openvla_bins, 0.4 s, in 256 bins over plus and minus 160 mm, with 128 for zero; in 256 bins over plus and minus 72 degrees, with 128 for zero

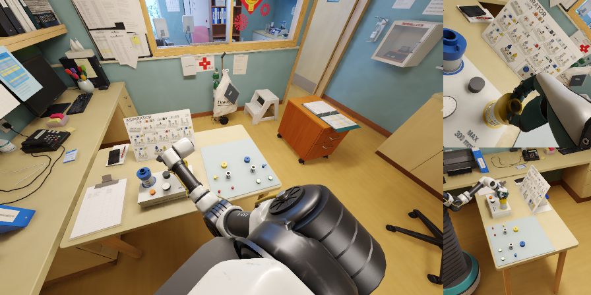R -223 81 808, -1 71 71, -52 -61 60, 25, tips 15 25 124, 24 64 126, 6 66 125, -10 43 56, -22 42 51. Base. Head -43 45. Camera 1562, 0 -70 -71

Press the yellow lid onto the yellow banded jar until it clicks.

128 128 128 128 128 128 78 127 112 131 129 137 130 128 136 130 128 128 128 128 128 128 128 128 128 128 128
